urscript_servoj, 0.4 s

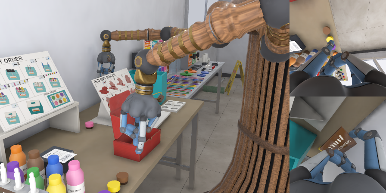R joints 73 88 -91 69 87 -86 33, 675 -738 967, 4 -4 -100, 79 -61 5, 0, tips 0 36 115, 62 0 180, 0 -6 139, -63 0 180. L joints 59 108 -108 120 91 -62 56, 615 294 959, 12 -1 -99, -99 5 -12, 0, tips 0 -35 115, 30 0 190, 0 7 139, -47 0 179. Torso joints 299. Base. Camera 744 1130 1377, -17 -94 -29, -98 18 0
servoj([1.2755, 1.5407, -1.5804, 1.2054, 1.5116, -1.5049, 0.5835]) # right
rq_move(255) # right
set_thumb([0.000, 0.036, 0.115]) # right
set_index([0.062, 0.000, 0.180]) # right
set_middle([0.000, -0.006, 0.139]) # right
set_ring([-0.063, 0.000, 0.180]) # right
servoj([1.0363, 1.8934, -1.8830, 2.1005, 1.5950, -1.0742, 0.9818]) # left
rq_move(255) # left
set_thumb([0.000, -0.035, 0.115]) # left
set_index([0.030, 0.000, 0.190]) # left
set_middle([0.000, 0.007, 0.139]) # left
set_ring([-0.047, 0.000, 0.179]) # left
set_torso([0.299])
set_base([0.000, 0.000, 0.0000])

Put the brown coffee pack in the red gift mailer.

servoj([1.3067, 1.6386, -1.5010, 1.2728, 1.5833, -1.6176, 0.5809]) # right
set_thumb([0.000, 0.035, 0.122]) # right
set_index([0.057, 0.000, 0.180]) # right
set_middle([0.000, -0.010, 0.134]) # right
set_ring([-0.057, 0.000, 0.180]) # right
servoj([1.0358, 1.8916, -1.8858, 2.1010, 1.5910, -1.0725, 0.9837]) # left
set_thumb([0.000, -0.034, 0.121]) # left
set_index([0.037, 0.000, 0.191]) # left
set_middle([0.000, 0.014, 0.129]) # left
set_ring([-0.048, 0.000, 0.180]) # left
set_torso([0.301])
set_base([0.000, 0.000, -0.0001])
